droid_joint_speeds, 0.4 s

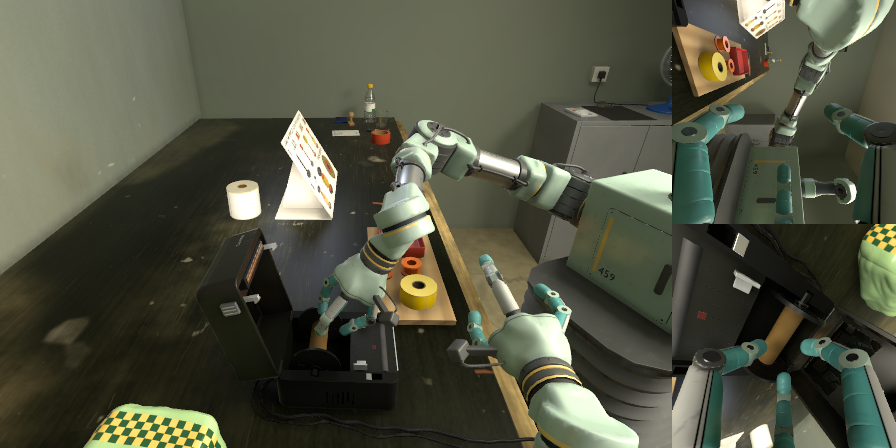R joints 113 19 -110 83 -124 92 -122, 656 -128 950, 46 -18 -87, 81 -31 50, 44, tips 0 -30 146, 26 15 147, -26 15 147. L joints 61 31 -36 94 -66 87 -47, 444 35 1080, -36 -93 0, 47 -18 86, 100, tips 0 58 146, 50 -29 146, -50 -29 147. Torso joints 236. Base. Camera 824 402 1456, -28 -83 -48, -94 33 -1

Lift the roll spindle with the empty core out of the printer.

[-0.14, -0.01, -0.03, -0.12, -0.04, -0.13, 0.01, 0.68, 0.000, 0.000, 0.000, 0.000, 0.000, 0.000, 0.000, 0.000, 0.000, 0.00, 0.00, 0.00, 0.01, 0.00, 0.00, 0.00, 0.30, 0.000, 0.000, 0.000, 0.000, 0.000, 0.000, 0.000, 0.000, 0.000, 0.000, 0.000, 0.000, 0.000]
